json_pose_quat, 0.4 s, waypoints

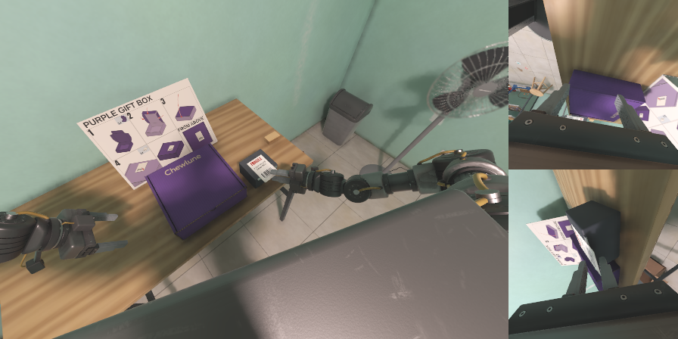R 466 -226 84, 64 69 -34, -35 -13 -93, 23. L 394 295 169, 16 -47 -87, 95 32 0, 84. Base. Camera 118 -23 715, 52 -18 -83, -33 -95 0
{"right": {"position": [0.466, -0.226, 0.084], "rotation": [0.550, -0.734, 0.362, -0.164], "gripper": 0.023}, "left": {"position": [0.394, 0.295, 0.169], "rotation": [0.211, 0.565, 0.783, -0.151], "gripper": 0.084}, "base": [0.000, 0.000, 0.000]}

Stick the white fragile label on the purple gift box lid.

{"right": {"rotation": [0.549, -0.735, 0.362, -0.165], "gripper": 0.000}, "left": {"position": [0.393, 0.294, 0.169]}}
